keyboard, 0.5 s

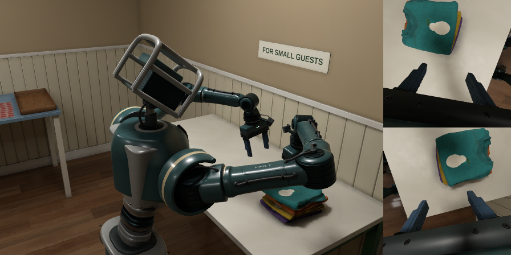R 376 611 1069, 5 97 24, 84 -17 51, 78. L 274 613 1245, 23 97 -6, -85 17 -50, 78. Base. Camera 874, 0 38 92, 100 0 0

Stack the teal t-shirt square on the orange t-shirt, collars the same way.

B -111 0 0.1
